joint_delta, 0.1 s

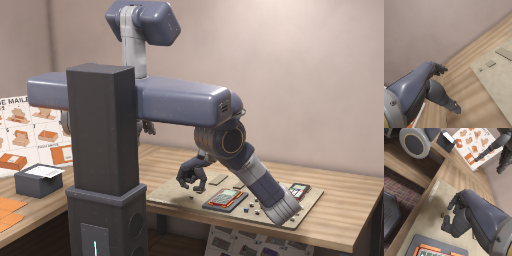R joints 29 41 -69 103 62 -79 -28, 384 29 39, 0 4 -100, 9 99 4, 7, tips 17 30 106, 18 61 107, 7 43 73, -10 40 65, -22 39 58. L joints 7 25 8 128 9 -101 -9, 467 251 161, 26 0 -97, -97 0 -26, 96, tips 15 12 123, 21 -106 124, 4 -106 125, -13 -107 122, -28 -104 102. Torso joints 519. Base. Camera -1191 -782 760, 86 44 -28, 45 -89 -2

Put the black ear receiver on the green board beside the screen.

R503496498501498501497499t500501501i499502501m499500501r500500501l501500501 B500500500
